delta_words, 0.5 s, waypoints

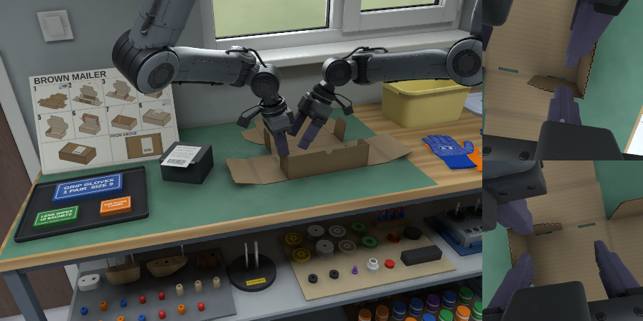R 135 486 978, -49 86 -11, -23 0 97, 77. L 87 497 921, 21 98 5, 23 0 -97, 0. Base. Camera 1376, -3 49 87, 100 6 0

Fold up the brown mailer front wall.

R right 48 up 14 near 59 tipaway 0 close 41 L left 2 down 5 away 1 tipleft 1 open 1 B500500500
